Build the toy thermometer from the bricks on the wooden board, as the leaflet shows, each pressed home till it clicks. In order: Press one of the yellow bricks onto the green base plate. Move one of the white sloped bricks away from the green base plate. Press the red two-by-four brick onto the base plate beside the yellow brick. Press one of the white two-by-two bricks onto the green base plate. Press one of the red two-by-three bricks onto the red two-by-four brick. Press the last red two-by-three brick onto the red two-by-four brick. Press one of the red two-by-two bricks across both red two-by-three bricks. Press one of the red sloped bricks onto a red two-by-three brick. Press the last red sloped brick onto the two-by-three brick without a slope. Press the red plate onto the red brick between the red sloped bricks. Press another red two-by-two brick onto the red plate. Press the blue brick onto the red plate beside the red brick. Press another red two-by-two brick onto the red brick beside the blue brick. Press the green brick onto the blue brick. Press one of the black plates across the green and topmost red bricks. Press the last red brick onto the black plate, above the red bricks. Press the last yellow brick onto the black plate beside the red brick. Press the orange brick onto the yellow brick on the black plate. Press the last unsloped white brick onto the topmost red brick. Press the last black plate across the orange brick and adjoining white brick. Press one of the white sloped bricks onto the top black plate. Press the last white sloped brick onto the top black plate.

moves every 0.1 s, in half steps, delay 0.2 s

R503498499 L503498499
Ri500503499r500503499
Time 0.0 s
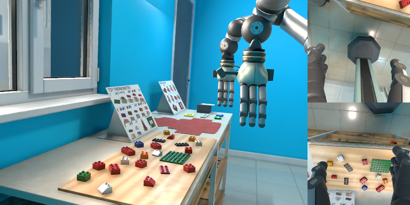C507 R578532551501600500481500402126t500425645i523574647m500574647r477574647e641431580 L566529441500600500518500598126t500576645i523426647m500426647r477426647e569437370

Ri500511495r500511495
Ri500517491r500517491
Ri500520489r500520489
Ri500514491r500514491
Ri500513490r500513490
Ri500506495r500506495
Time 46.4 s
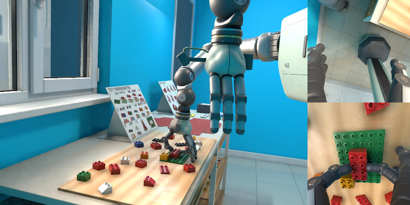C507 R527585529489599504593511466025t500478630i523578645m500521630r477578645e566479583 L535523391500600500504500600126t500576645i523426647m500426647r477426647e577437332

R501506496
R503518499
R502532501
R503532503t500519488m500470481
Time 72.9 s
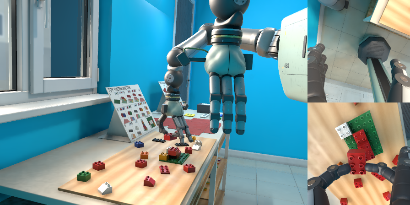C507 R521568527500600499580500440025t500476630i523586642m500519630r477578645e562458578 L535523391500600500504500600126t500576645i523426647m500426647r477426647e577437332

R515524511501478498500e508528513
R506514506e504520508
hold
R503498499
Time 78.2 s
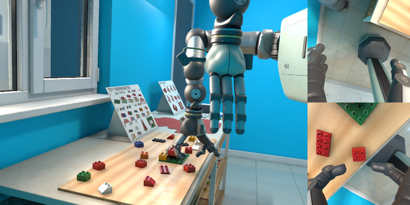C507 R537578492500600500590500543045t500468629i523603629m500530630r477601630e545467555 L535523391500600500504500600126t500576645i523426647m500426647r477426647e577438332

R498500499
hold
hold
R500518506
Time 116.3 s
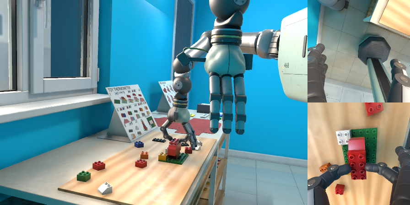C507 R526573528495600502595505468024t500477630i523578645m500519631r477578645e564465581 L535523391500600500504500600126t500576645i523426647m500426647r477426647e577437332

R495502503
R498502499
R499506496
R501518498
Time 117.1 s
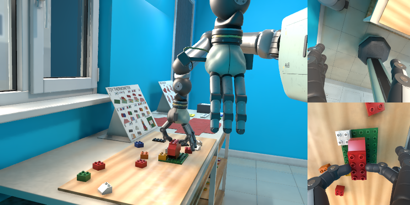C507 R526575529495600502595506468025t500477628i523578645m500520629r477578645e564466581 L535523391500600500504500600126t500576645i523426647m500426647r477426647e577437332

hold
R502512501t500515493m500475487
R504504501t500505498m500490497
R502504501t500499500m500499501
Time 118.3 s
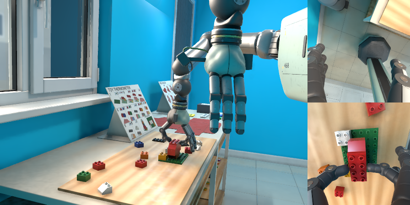C507 R526576529495600502595505468031t500474627i523578645m500522629r477577645e564466581 L535523391500600500504500600126t500576645i523426647m500426647r477426647e577437332

R503470503t500501500i500510492r500511491
R514472515501494498500i500507494r500509493
R527476532501488498500
R543492554499484497500i500503498
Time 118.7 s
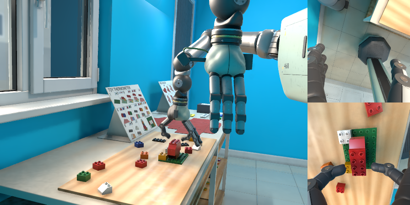C507 R526572529495600502595505468045t500467628i523597634m500530630r477595635e565463582 L535523391500600500504500600126t500576645i523426647m500426647r477426647e577438332

R555510569497482495500
R558526572497480495500
R552536566499480497500e570536544
R536538545499482497500
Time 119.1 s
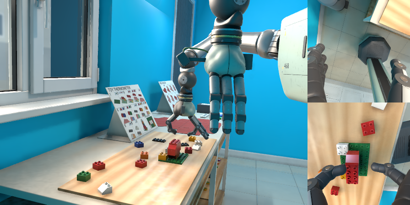C507 R534569539498600501598503479044t500468629i523603629m500530630r477603629e576463591 L535523391500600500504500600126t500576645i523426647m500426647r477426647e577438332

R521532526501486498500
R510518509
hold
hold
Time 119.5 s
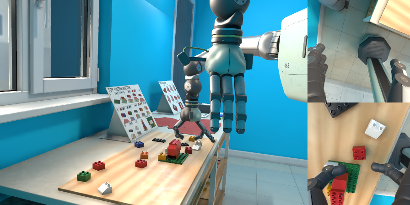C507 R542577550499600500600501493044t500468629i523603629m500530630r477602629e587469597 L535523391500600500504500600126t500576645i523426647m500426647r477426647e577437332

hold
R499518502
R496536505t500503500m500499500e491526497
R497538503t500506500m500495500e491528497 Le497504501
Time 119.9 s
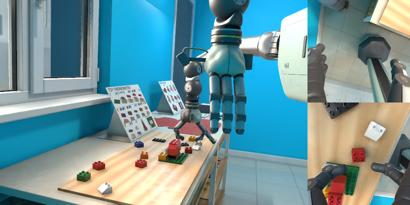C507 R543578550499600500600501493044t500468629i523603629m500530630r477602629e587470597 L535523391500600500504500600126t500576645i523426647m500426647r477426647e577437332

R499532502500500500500
R500522500t500505500m500495500
R504516499m500495500
Rt500503500m500495500
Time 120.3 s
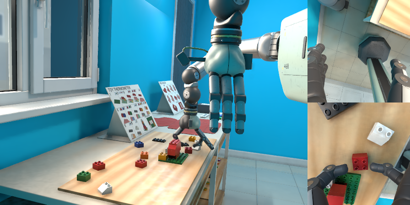C507 R542585551500600500600500493037t500472629i523602629m500527630r477602629e585474596 L535523391500600500504500600126t500576645i523426647m500426647r477426647e577438332

Rm500501500
R500498500t500503500
Rt500503500
Rt500503500
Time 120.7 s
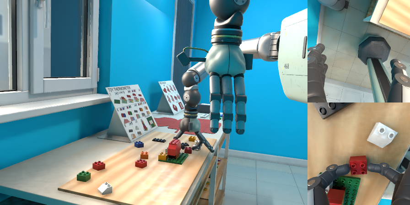C507 R542588551500600500600500493030t500475629i523602629m500522630r477602629e585475596 L535523391500600500504500600126t500576645i523426647m500426647r477426647e577438332

Rt500504500
hold
Rt500503500
R501494498t500501498m500494498
R501488498t500508495i500497502m500482492r500497502
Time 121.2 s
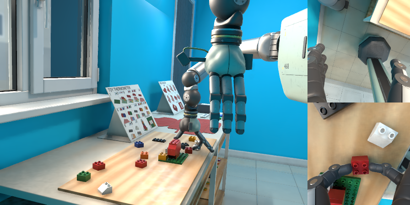C507 R542588551500600500600500493029t500479629i523602629m500526630r477602629e585475596 L535523391500600500504500600126t500576645i523426647m500426647r477426647e577438332

R502480501t500515490i500494505m500472484r500494505
R503470499i500493505m500475486r500494505
R499454496500504500500t500517489i500494505m500474485r500494505
R493438489500510500500t500519488i500494505m500474485r500494505
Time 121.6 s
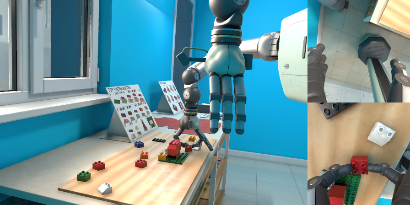C507 R542584551500600500600500493025t500479629i523599632m500522629r477599632e586474597 L535523391500600500504500600126t500576645i523426647m500426647r477426647e577438332

R478424472500516500500i500493504m500473484r500493505
R465420453501518498500t500520486i500493505m500472484r500494504
R451430438501520498500e433466461
R443448431500520500500t500521485i500493504m500472483r500496502e425466452
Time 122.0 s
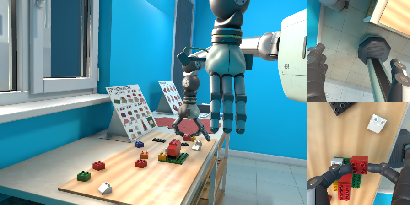C507 R539572548499600500599501486025t500479630i523593637m500522629r477593637e586470597 L535523391500600500504500600126t500576645i523426647m500426647r477426647e577438332

R456480443500516500500i500495503r500495503
R472504463500512500500
R487508481i500497502r500495503
hold
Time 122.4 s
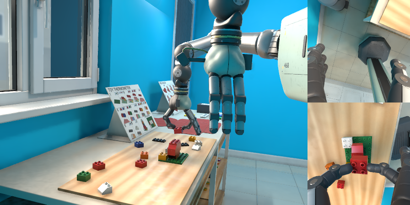C507 R528562535500600500596500472025t500479630i523585642m500522629r477587641e572464588 L535523391500600500504500600126t500576645i523426647m500426647r477426647e577438332

hold
Ri500500499
R502498501499500502500
R502498501503502509500
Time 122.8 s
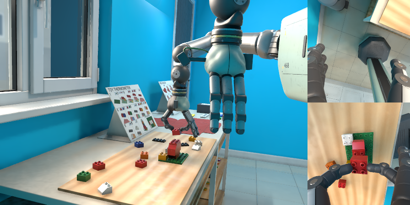C507 R527563532500600500595500470025t500479630i523582644m500522629r477582644e569465586 L535523391500600500504500600126t500576645i523426647m500426647r477426647e577438332

R504498501509502518500i500497501m500472483
R504496501511500523500i500495502
R504496499510500522500
R503498499506500513500
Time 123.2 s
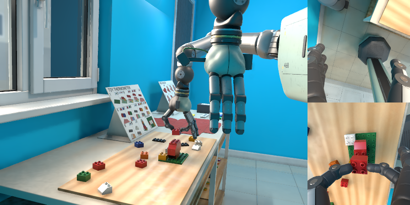C507 R526563533491599504595510469025t500479630i523581643m500522629r477582644e570465586 L535523391500600500504500600126t500576645i523426647m500426647r477426647e577438332

hold
R500498500
hold
R502500501
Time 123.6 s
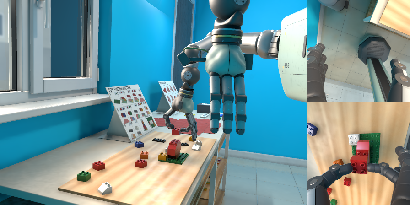C507 R526563533483598508594519470025t500479630i523578645m500522630r477582644e570465587 L535523391500600500504500600126t500576645i523426647m500426647r477426647e577438332

R502510501
R502520501
R502522501
R502518501
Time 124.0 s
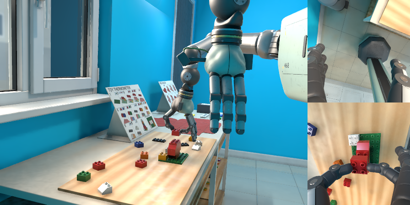C507 R526564533483598508594519470025t500479630i523578645m500522630r477582644e570465587 L535523391500600500504500600126t500576645i523426647m500426647r477426647e577438332

R502514501
R502510501
R501504498
R501502496
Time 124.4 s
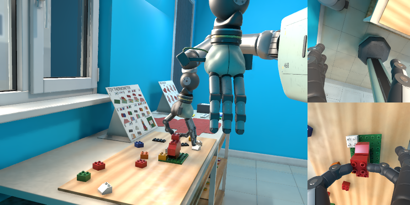C507 R526568533483598508594519470025t500479630i523578645m500522630r477582644e570468586 L535523391500600500504500600126t500576645i523426647m500426647r477426647e577438332

R500502500t500521483m500472484
R499502504
R503502505
R507502504
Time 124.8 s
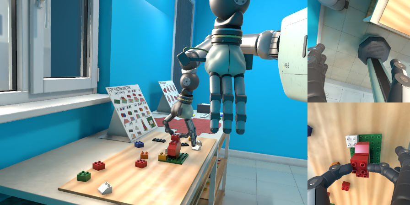C507 R526569533483598508594519470025t500479630i523578645m500522629r477582644e569468586 L535523391500600500504500600126t500576645i523426647m500426647r477426647e577438332

R508502501
R509502499
R503504497
R499504497
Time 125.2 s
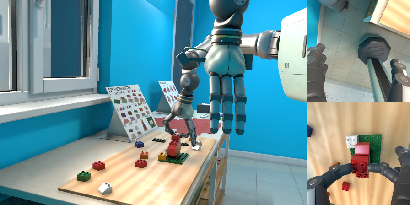C507 R526569533483598508594519470025t500480630i523578645m500522630r477582644e570468586 L535523391500600500504500600126t500576645i523426647m500426647r477426647e577438332

R500512500
R502522501e495506496
R502520501t500519486m500470482
Rt500519488m500470482
